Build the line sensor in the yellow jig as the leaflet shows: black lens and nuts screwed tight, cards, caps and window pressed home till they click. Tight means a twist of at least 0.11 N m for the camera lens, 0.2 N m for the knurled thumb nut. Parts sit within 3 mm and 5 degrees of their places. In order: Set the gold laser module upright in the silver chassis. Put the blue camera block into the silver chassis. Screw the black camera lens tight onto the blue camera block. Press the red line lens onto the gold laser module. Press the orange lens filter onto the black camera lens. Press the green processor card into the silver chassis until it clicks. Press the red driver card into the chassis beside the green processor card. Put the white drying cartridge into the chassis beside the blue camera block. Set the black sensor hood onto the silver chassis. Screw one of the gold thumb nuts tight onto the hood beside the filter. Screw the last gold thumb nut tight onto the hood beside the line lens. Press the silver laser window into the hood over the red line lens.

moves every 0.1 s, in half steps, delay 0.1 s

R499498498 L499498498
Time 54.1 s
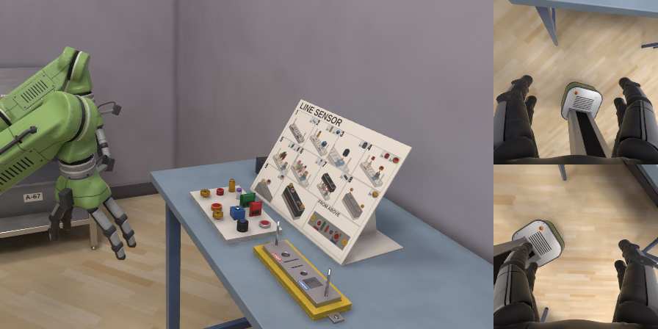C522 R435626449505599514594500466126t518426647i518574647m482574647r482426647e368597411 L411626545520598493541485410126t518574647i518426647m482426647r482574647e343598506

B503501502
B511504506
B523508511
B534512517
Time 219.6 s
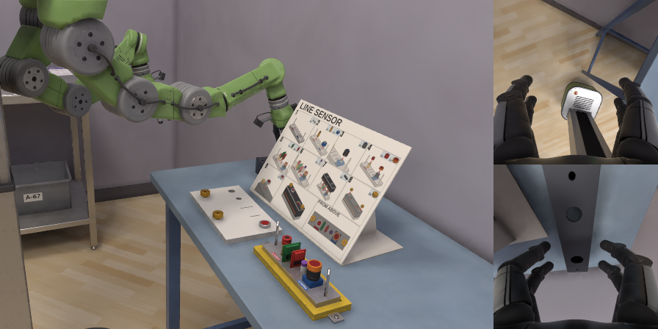C522 R546632605534593511471500596076t519454647i518545647m482546647r482454647e468584545 L427626653521598500569485430126t518574647i518426647m482426647r482574647e377598593

hold
hold
hold
R498520497
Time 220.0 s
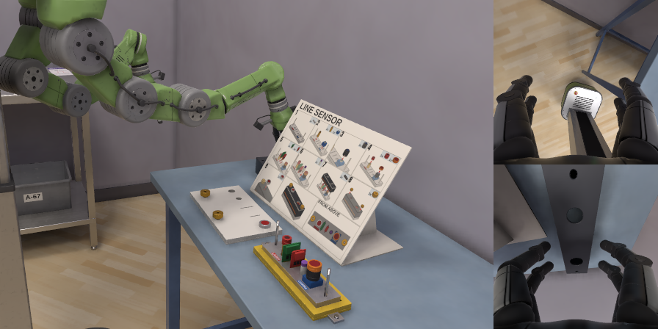C522 R546633605535593511470500595076t519454647i518545647m482546647r482454647e468584545 L427626653522598500569485430126t518574647i518426647m482426647r482574647e377598593

R498540497
R498542497
R499530498
R499518498
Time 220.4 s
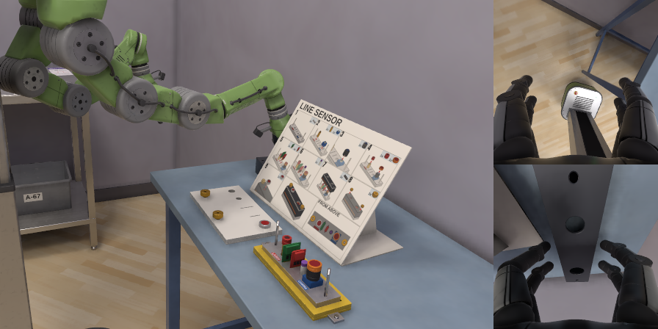C522 R546639605535593511470500595076t519454647i518545647m482546647r482454647e468586544 L427626653522598500569485430126t518574647i518426647m482426647r482574647e377598593

hold
hold
R498498497
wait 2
R499498498
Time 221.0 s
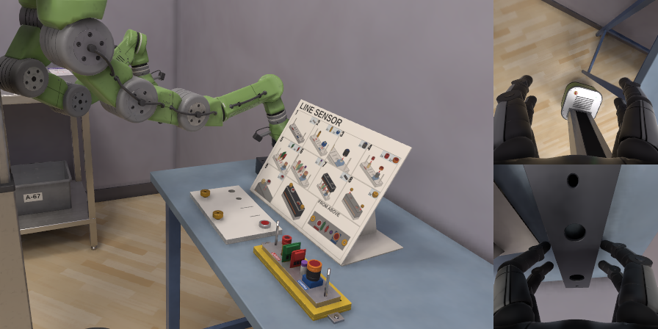C522 R546642605535593511470500595076t519454647i518545647m482546647r482454647e467587544 L427626653522598500569485430126t518574647i518426647m482426647r482574647e377598593

hold
Rt500503500i500498500m500497500r500502500
Rt500505500i500496500m500495500r500505500
Ri500496500
Rt500505500i500496500m500495500r500505500
Rt500505500i500495500m500495500r500505500
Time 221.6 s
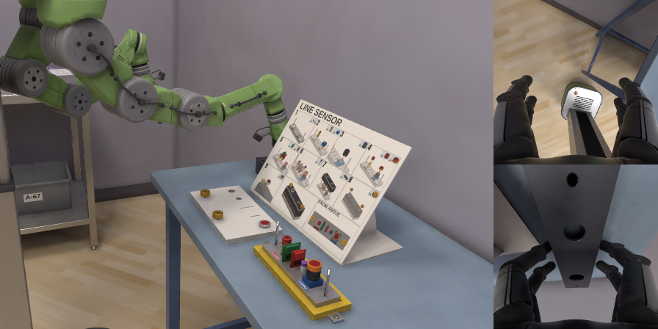C522 R546642605535593511470500595068t519459647i518542647m482541647r482458647e468587544 L427626653522598500569485430126t518574647i518426647m482426647r482574647e377598593

Rt500505500i500495500m500495500r500505500
Rt500505500i500495500m500495500r500505500
Rt500505500i500495500m500495500r500505500
Rt500501500i500495500m500499500r500505500
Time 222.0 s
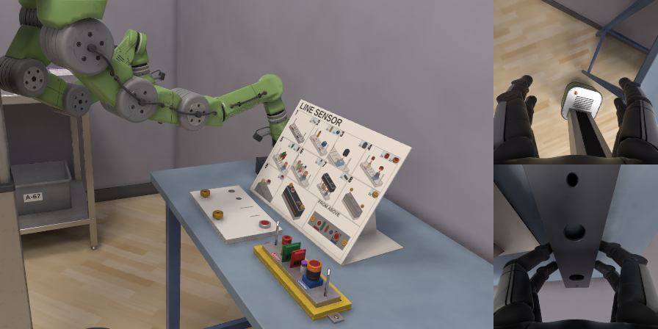C522 R546642605535593511470500595057t519464647i518537647m482536647r482463647e468587544 L427626653522598500569485430126t518574647i518426647m482426647r482574647e377598593

Ri500500499r500501500
Rt500510498i500486497m500485497r500514497
Rt500521495i500472492m500471492r500527492
R498496497t500528491i500462486m500461486r500537486
R498480497i500463487
R499462498m500463487r500536487
R499452498i500463487
